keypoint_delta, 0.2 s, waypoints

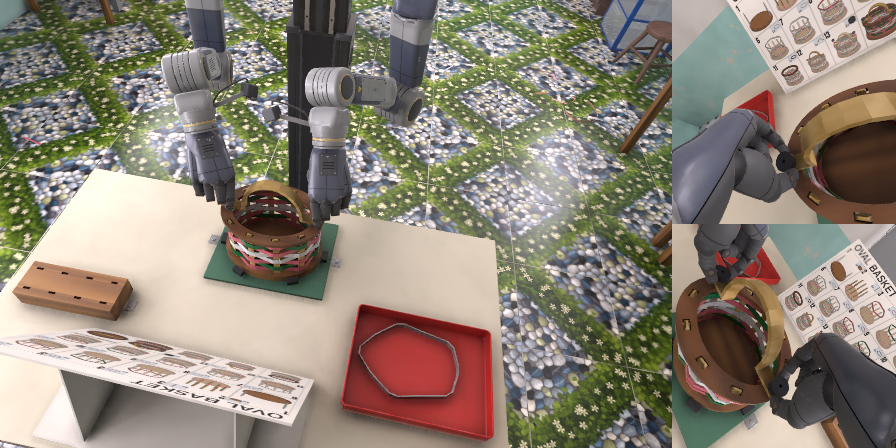R -167 663 597, 0 100 0, 39 0 -92, 9, tips 14 30 124, 16 65 125, 6 43 71, -10 40 63, -21 39 57. L 14 664 565, 0 100 1, -5 -1 100, 7, tips 16 -33 124, 16 -67 125, 7 -43 69, -10 -40 61, -21 -40 55. Base. Camera 813, 6 77 63, 100 -7 0

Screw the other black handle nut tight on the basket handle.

R501500500511500493487500507t503513497i501490497m500500498r500500497l501501498 L500499501508501490490500507t501489497i501512497m500500497r500499497l500499498 B500500500
